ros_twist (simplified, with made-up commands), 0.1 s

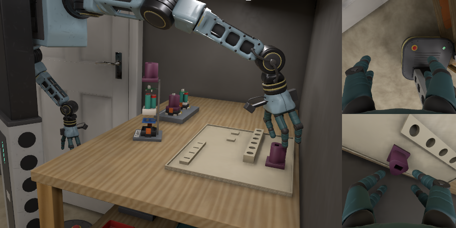R 389 -752 951, 28 -18 -94, 54 84 0, 54, tips 19 -35 131, 19 35 131, -19 35 131, -19 -35 131. L 181 249 608, 0 0 -100, 0 -100 0, 112, tips 19 66 131, 19 -66 131, -19 -66 131, -19 66 131. Base. Camera -372 -1151 1224, 63 73 -27, 77 -64 5

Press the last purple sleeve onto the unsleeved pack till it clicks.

right_twist: {linear: {x: 0.000, y: 0.000, z: 0.000}, angular: {x: 0.00, y: 0.00, z: 0.00}}
right_gripper: {position: 0.054}
right_thumb: {thumb_x: 0.000, thumb_y: 0.000, thumb_z: 0.000}
right_index: {index_x: 0.000, index_y: 0.000, index_z: 0.000}
right_middle: {middle_x: 0.000, middle_y: 0.000, middle_z: 0.000}
right_ring: {ring_x: 0.000, ring_y: 0.000, ring_z: 0.000}
left_twist: {linear: {x: 0.000, y: 0.000, z: 0.000}, angular: {x: 0.00, y: 0.00, z: 0.00}}
left_gripper: {position: 0.112}
left_thumb: {thumb_x: 0.000, thumb_y: 0.000, thumb_z: 0.000}
left_index: {index_x: 0.000, index_y: 0.000, index_z: 0.000}
left_middle: {middle_x: 0.000, middle_y: 0.000, middle_z: 0.000}
left_ring: {ring_x: 0.000, ring_y: 0.000, ring_z: 0.000}
cmd_vel: {linear: {x: 0.000, y: 0.000}, angular: {z: 0.00}}
